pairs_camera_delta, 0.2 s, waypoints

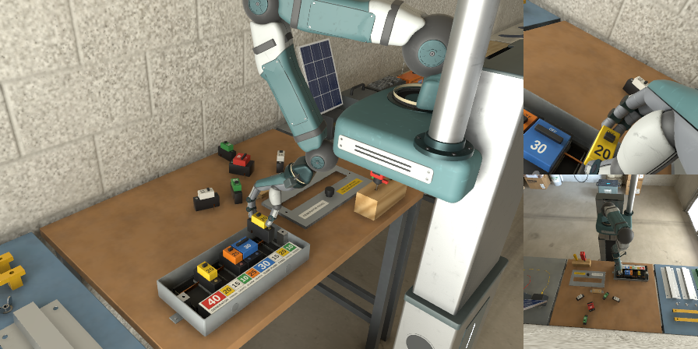R -2 108 1158, -23 93 29, -72 -37 59, 39, tips 15 20 124, 22 74 125, 4 75 125. Base. Camera 1588, 2 -86 -50

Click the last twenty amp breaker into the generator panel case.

position x=+6 y=+11 z=-2 rotation rx=-0.5 ry=-0.5 rz=-0.4 grip=-15 thumb thumb_x=+3 thumb_y=+28 thumb_z=-8 index index_x=-1 index_y=-19 index_z=-5 middle middle_x=+0 middle_y=-11 middle_z=-3 | base forward=+0 left=+0 turn_left=+0.0
